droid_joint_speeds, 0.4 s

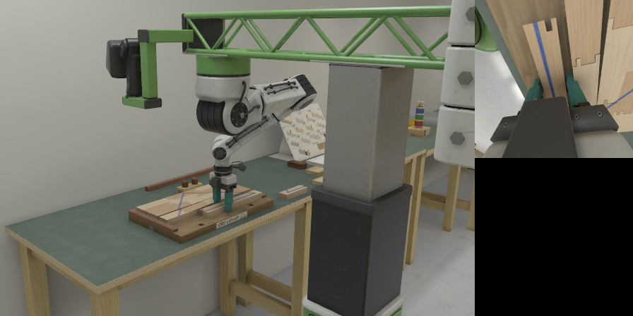R joints 89 96 -131 124 70 -52 -52, 627 -283 47, 0 1 -100, 100 3 0, 48. Torso joints 505. Base. Camera -564 865 677, 67 -69 -26, -72 -70 1

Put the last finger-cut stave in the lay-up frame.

[0.03, 0.09, 0.06, 0.07, 0.09, -0.02, -0.02, 0.50, 0.000, 0.000, 0.000, 0.000]
